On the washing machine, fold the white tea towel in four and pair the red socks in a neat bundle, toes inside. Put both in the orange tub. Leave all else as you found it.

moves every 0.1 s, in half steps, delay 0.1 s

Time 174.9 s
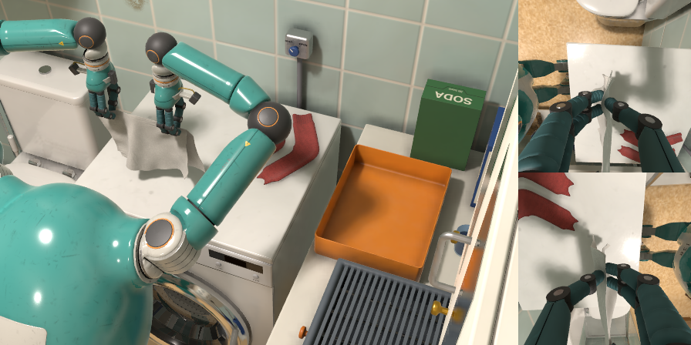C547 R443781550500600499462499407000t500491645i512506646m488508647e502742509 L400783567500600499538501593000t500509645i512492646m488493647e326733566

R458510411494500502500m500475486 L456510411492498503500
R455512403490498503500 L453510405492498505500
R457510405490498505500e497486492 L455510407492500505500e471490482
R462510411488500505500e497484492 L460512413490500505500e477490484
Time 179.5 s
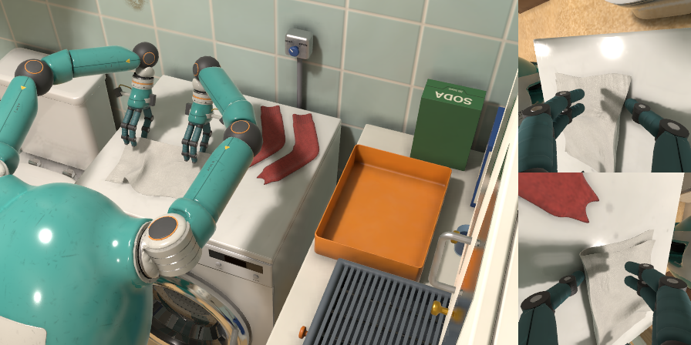C547 R451826574483589457467454418057t500462646i512536647m488536647e486772529 L407827591482588457532547582057t500538645i512464647m488463647e354763579

R498456502514504493500e517460487 L511454513516506493500
R493460490513512491500 L513458511515512491500
R488472477513530489500 L514470505513530489500
R483482465513546489500 L516480501513548489500
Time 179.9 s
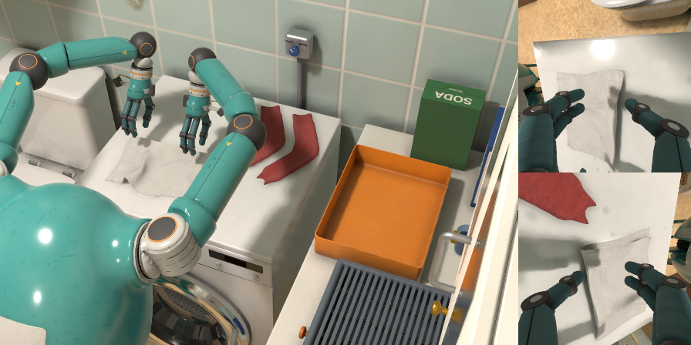C547 R451819575486593465462463416057t500462646i512536647m488537647e490766527 L409819594485593466538537585057t500538645i512464647m488463647e353758578

R479486453513556489500 L520486497513556487500
R472486446515562487500e551464454 L522488496513560487500
R464490444515562487500e537458459 L522492494515562487500
R460496449513562487500 L523496488515562485500
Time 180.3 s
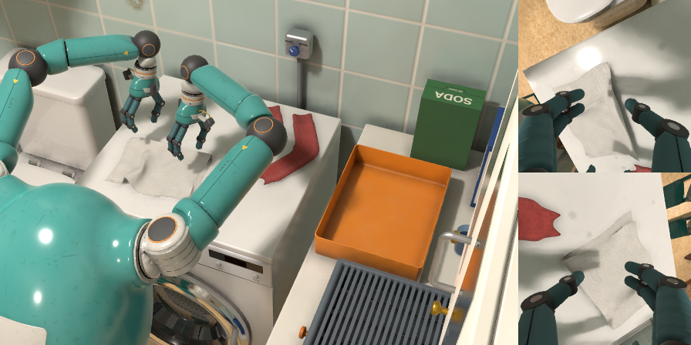C547 R446815566485597482429477434057t500462646i512536647m488537647e501760518 L413816594484597481571525566057t500538645i512464647m488463647e354754577

R453500457509564487500 L527500484511562485500
R447506464505564488500 L529506482505564486500e500498500
R440512470503564486500 L532512478501564486500e500502500
R434518477501564486500 L534514472501562486500
